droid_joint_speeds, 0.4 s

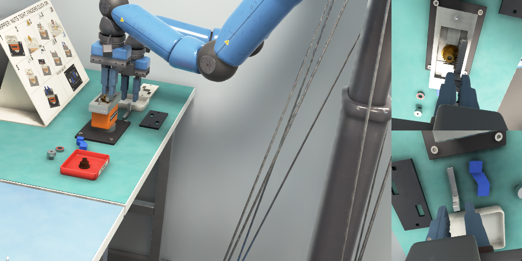R joints -8 16 83 0 -99 -81, 531 -150 918, 0 0 -100, 100 0 0, 24. L joints -22 25 83 0 -108 -68, 544 26 995, 0 0 -100, -100 1 0, 8. Torso joints 805. Base. Camera 120 1462 1541, 11 -91 -39, -98 -17 12

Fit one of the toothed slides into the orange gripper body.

[0.00, 0.00, -0.06, 0.00, 0.07, 0.00, 0.75, 0.00, -0.01, -0.04, 0.00, 0.05, 0.00, 1.00, 0.000, 0.000, 0.000, 0.000]
